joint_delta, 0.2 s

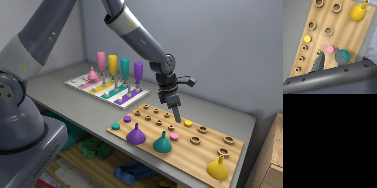R joints 58 47 87 -15 28 -147, 321 -473 896, 7 -34 -94, -98 -19 0, 33. Torso joints 535. Base. Camera -334 -432 1326, 87 14 -47, 18 -98 4

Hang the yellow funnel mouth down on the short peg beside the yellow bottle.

R552527447501527497500
